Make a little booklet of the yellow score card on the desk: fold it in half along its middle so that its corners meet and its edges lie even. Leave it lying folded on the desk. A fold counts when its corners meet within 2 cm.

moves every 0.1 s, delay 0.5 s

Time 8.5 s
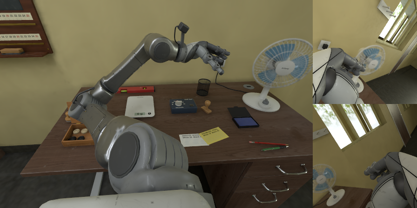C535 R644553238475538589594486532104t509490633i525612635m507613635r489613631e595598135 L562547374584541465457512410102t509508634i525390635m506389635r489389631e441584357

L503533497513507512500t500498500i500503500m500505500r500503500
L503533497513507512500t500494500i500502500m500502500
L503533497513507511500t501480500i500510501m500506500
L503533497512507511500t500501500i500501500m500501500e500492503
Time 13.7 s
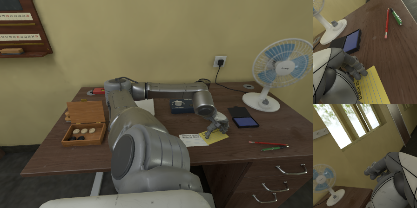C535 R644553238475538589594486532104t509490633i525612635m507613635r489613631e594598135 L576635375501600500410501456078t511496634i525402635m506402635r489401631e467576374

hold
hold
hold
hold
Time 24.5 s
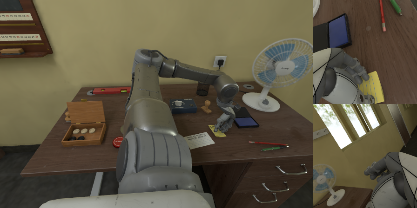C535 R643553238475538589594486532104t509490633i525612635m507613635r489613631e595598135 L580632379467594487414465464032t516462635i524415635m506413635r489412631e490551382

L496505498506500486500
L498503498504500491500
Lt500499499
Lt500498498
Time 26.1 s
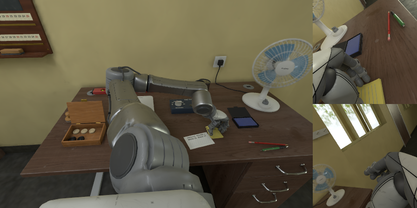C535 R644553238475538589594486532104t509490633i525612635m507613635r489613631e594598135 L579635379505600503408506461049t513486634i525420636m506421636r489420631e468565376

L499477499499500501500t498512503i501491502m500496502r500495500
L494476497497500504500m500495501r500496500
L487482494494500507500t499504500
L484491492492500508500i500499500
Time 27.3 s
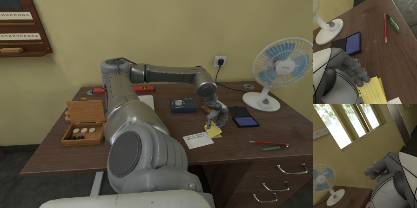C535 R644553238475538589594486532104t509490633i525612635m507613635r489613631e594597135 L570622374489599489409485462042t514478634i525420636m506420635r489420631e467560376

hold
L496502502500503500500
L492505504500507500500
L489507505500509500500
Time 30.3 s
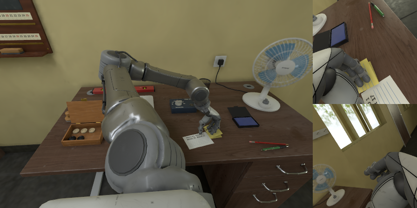C535 R644553238475538589594486532104t509490633i525612635m507613635r489613631e595598135 L564631376485598489405482474042t514478634i525420636m506420635r489420631e466550376

L500505500e500512500
L499504499e501511500
L499502499e500507500
L499500499e500503500
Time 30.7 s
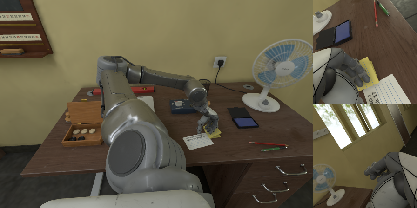C535 R644553238475538589594486532104t509490633i525612635m507613635r489613631e595598135 L563632377486598488406483470042t514478634i525420636m506420635r489420631e463555375

Le502498501
hold
hold
hold
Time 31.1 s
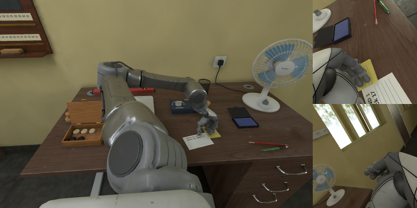C535 R644553238475538589594486532104t509490633i525612635m507613635r489613631e594598135 L563634377486598488406483470042t514478634i525420636m506420635r489420631e463560375

L498502499
L498504499
L498505498m500499501
L498506498
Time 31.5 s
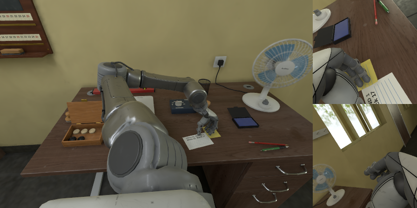C535 R644554238475538589594486532104t509490633i525612635m507613635r489613631e594599135 L563634377486598488406483470042t514478634i525421636m506420635r489420631e463560375

L497506499
L497507499m501498502
Li501498500m501497502
L496507498i501497501
Li500496501m501496503
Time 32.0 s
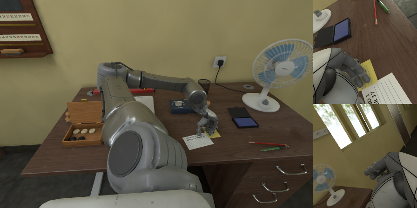C535 R644554238475538589594486532104t509490633i525612635m507613635r489613631e595599135 L564635377487598488406484470041t514478634i524422635m506422634r489420631e463560375

Lm500495503
Li500496501
Li501496501m501494503
Li501495501m501494503
Lt500501500i501494501m501493503r500499500
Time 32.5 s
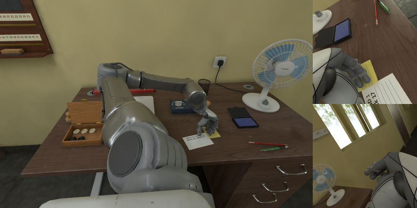C535 R644554238475538589594486532104t509490633i525612635m507613635r489613631e595599136 L564635377488599489406485469040t514478634i525422635m507422634r489420631e462560375

L495505498t499504500i501490501m501488503r500495500
L494503497t499508500i501485501m501483503r500492500
L494501497t498510500i500481500m500479502r500490500e498505499
L494499497t498510500i500478499m500475501r500490500e496508498
L495496497t498510499i500479497m500474499r500489500e497507498
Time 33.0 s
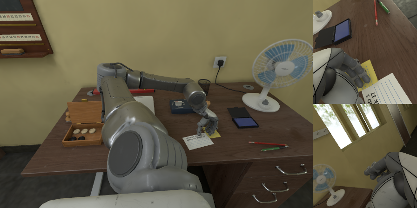C535 R644554238475538589594486532104t509490633i525612635m507613635r489613631e595599136 L564635377488599489406485469040t514478634i525422635m507422634r489420631e462560375

L495493497t498511499i500486497m500474498r500489500e497506498
L495488497500500499500t498511500i500497500m500479497r500489500e493505496
L495483497502499497500t499508500i500502502m500499500r500492500e488511493
L495478495504499494500i500504502m500510502e483519489
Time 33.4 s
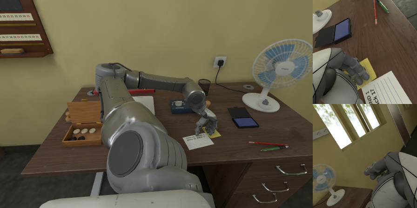C535 R644553238475538589594486532104t509490633i525612635m507613635r489613631e595598136 L562633377487598489406484469063t512487634i525406636m507410635r489410631e460562374

L494476494505499491500m500512502
L493476493506498488500t500501500m500507501
L491478491507498485500
L491481490508497484500
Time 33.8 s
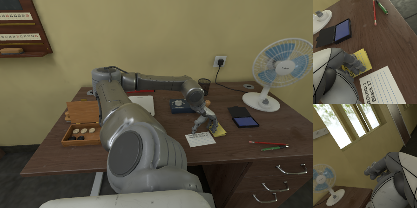C535 R644553238475538589594486532104t509490633i525612635m507613635r489613631e594598135 L559630375488599489406485469100t510502634i525390634m507380633r488396632e455566371

L492484490508497484500
L493488491508498485500
L494490492507498487500
L495493493505498490500
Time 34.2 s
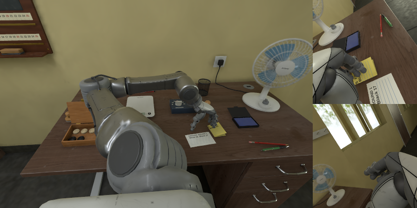C535 R644553238475538589594486532104t509490633i525612635m507613635r489613631e595598135 L558620374504600497406503466095t510504634i525393635m507393636r488393632e444573362

L496495494504499492500
L498497497503500495500
L499499499501500498500
L499500499
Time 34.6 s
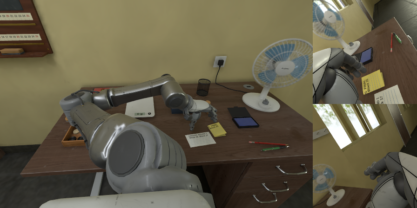C535 R644553238475538589594486532104t509490633i525612635m507613635r489613631e595598135 L556614370527596509411528464095t510504634i525394635m507393636r488393632e433583350

hold
hold
hold
L502501502499500503500t501497500i500503500m500502500r500502500
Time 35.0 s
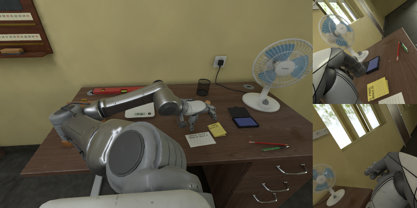C535 R644553238475538589594486532104t509490633i525612635m507613635r489613631e595598135 L555612369536592515415539465095t510504634i525394635m507393636r488393632e430587345

L505503505497501506500t501493500i500507500m500506500r500506500
L508505507495501509500t501491500i500509500m500509500r500509500
L510508509494501511500t502490500i500510500m500510500r500510500
L511509510494501512500t502490500i500510500m500510500r500510500
L511509511494502512500t502490500i500510500m500510500r500510500
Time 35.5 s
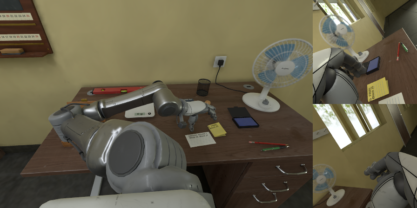C535 R644553238475538589594486532104t509490633i525612635m507613635r489613631e595598135 L555612370534593514414537464093t510503634i525395635m507394636r488393632e431586346

L512510511494502512500t502490500i500510500m500511500r500511500
L512511511494501512500t502490500i500505500m500511499r500511500
L511512510494501512500t500497500i500505500m500505499r500505500
L511512510494502511500t500498500i500504500m500504500r500503500
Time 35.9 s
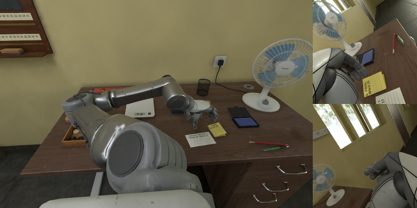C535 R644553238475538589594486532104t509490633i525612635m507613635r489613631e595598135 L559616373519598505409520464068t512491634i525408635m507406636r489406632e440579358

L510513510494501511500i500502500m500501500
L509513508495501510500t501489498i499506499m500504499
L507510506497501507500t500499500i500501500m500501500
L504506504498501504500t500496500i500504500m500502500
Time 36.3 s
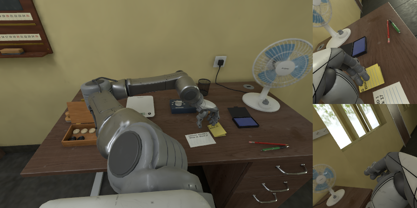C535 R644553238475538589594486532104t509490633i525612635m507613635r489613631e595598135 L564622378501600495406499465046t514480634i525417635m507419635r489418632e453571369

L501503501t499504501i501498500m500499501
hold
Li500498500
hold
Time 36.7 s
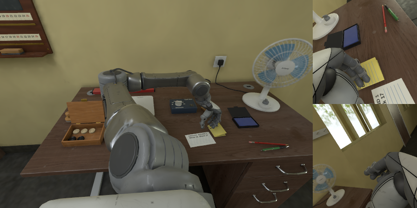C535 R644553238475538589594486532104t509490633i525612635m507613635r489613631e594598135 L567628381486598488407482468037t515474633i524422635m507422635r489419632e465566375

hold
L501504500501499499500
L503508500
L502508499501500499500
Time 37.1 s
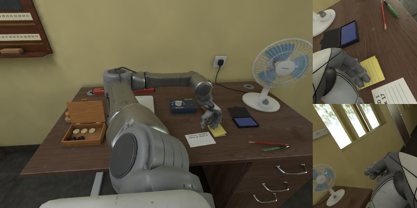C535 R644553238475538589594486532104t509490633i525612635m507613635r489613631e594598135 L568629382484598487407481468041t514478634i525420635m507421636r489419632e467566376

L500507498
L500504494
L500501491
L501500490
L501500491
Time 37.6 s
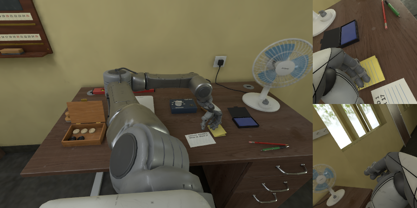C535 R644553238475538589594486532104t509490633i525612635m507613635r489613631e595598135 L569631382485598488407482468041t514478634i525420635m507421636r489419632e467567376

L501500493
L500500496
hold
Lm500499500
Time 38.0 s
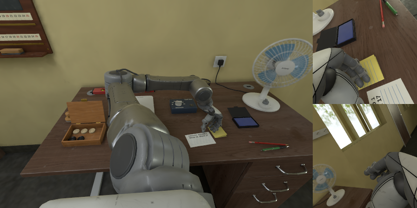C535 R644553238475538589594486532104t509490633i525612635m507613635r489613631e594598135 L569633380485598488407482468041t514478634i525420635m507421636r489419632e467568376

hold
hold
L499501499
L498503499
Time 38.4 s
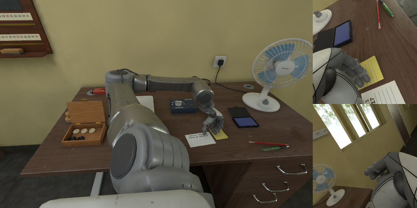C535 R644553238475538589594486532104t509490633i525612635m507613635r489613631e594598135 L570634377486598488407482468042t514478634i525420635m507421635r489419632e468567376

L498504498
L497505498
L497506499m500498501
L497507499
Li500498501m500497502
Lm500496502
hold
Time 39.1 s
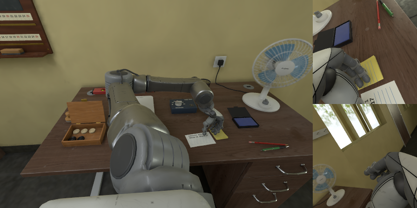C535 R644553238475538589594486532104t509490633i525612635m507613635r489613631e595598135 L570634377486598488407483467041t514478634i525421635m506422634r489420632e468568376

Li501497501m500495502
hold
Li501496501m500494502
Lm500494503
L497506499
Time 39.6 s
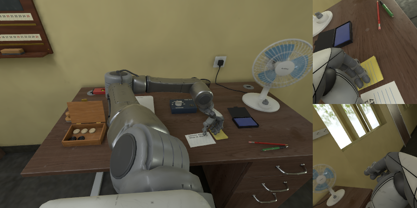C535 R644553238475538589594486532104t509490633i525612635m507613635r489613631e595598136 L570634378487599489407484467040t514478634i525422635m506422634r489420632e468568376

L497503499i501496501m500493503
L498500499i501495501
L499498499i501496501
L499497500
L499495500
L499492499i499502499m500496501
L499487499i499503499m500501499
L499483498m500504498
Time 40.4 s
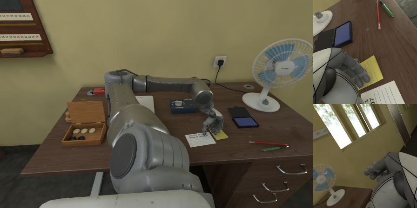C535 R644553238475538589594486532104t509490633i525612635m507613635r489613631e595598135 L570634377486598488407483467043t514478634i525419636m506420636r489420632e468568376

L498481498m500504498
L497485498m500503499
L498492499
hold
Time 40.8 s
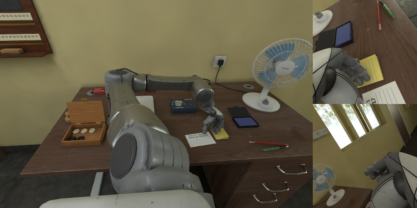C535 R644553238475538589594486532104t509490633i525612635m507613635r489613631e595598135 L570631377486598488407483468045t514478634i525419636m506415637r489420632e467566376

hold
hold
L497494497501500497500t499504500i500496500m500496500r500496500
L495488496503499494500t499507500i500493500m500493500r500493500
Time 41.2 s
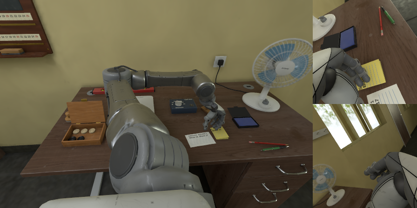C535 R644553238475538589594486532104t509490633i525612635m507613635r489613631e595598135 L569625377486598488407483468042t514478634i525420635m506420635r489420632e467564376

L492485495505499491500t498510500i500490500m500490500r500490500
L490484494506499489500t498510500i500490500m500489500r500489500
L489483493507498487500t498511500i500490500m500489500r500489500
L488483491508498485500t498511500i500490500m500489500r500490500
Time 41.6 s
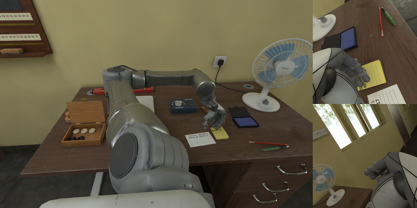C535 R644553238475538589594486532104t509490633i525612635m507613635r489613631e594598135 L569624377487599489407484468044t514479634i525419635m506419635r489419632e465565375

L487486491508498484500t498510500i500490500m500491500r500491500
L488488492508498485500i500494500
L489490492508499486500
L490492493507499487500
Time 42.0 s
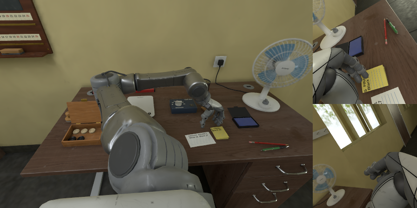C535 R644553238475538589594486532104t509490633i525612635m507613635r489613631e595598135 L566617375504600497406502465070t512492634i525406636m506405635r488405632e454570369

L492494494505499490500
L494496495503499493500
L496498497502500496500
L498499499501500498500
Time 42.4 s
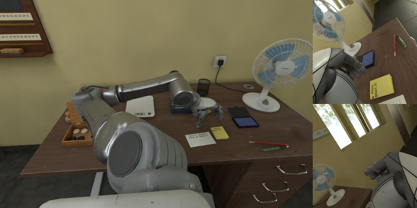C535 R644553238475538589594486532104t509490633i525612635m507613635r489613631e595598135 L562612372526596510411528464089t510502634i525397636m506397635r488396632e440581357

hold
hold
hold
hold
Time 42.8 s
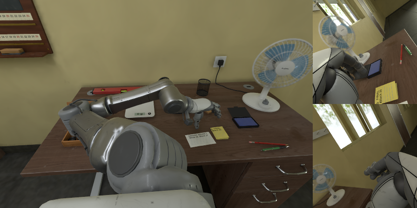C535 R644553238475538589594486532104t509490633i525612635m507613635r489613631e595598135 L560610371537591516415540465089t510502634i525397636m506397635r488396632e434587349

hold
hold
hold
hold
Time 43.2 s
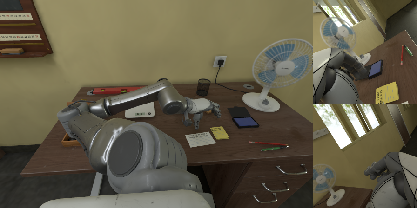C535 R644553238475538589594486532104t509490633i525612635m507613635r489613631e595598135 L560610371538591516416541465089t510502634i525397636m506397635r488396632e434587349

hold
hold
hold
hold
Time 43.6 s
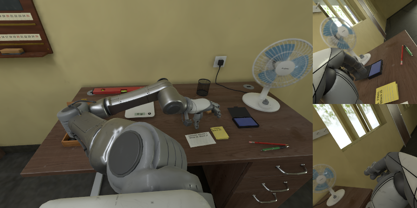C535 R644553238475538589594486532104t509490633i525612635m507613635r489613631e595598135 L560610371538591516416541465089t510502634i525397636m506397635r488396632e434587349

hold
hold
hold
hold
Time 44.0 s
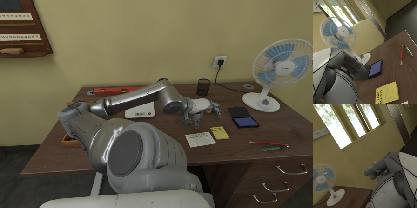C535 R644553238475538589594486532104t509490633i525612635m507613635r489613631e595598135 L560610371538591516416541465089t510502634i525397636m506397635r488396632e434587349

done
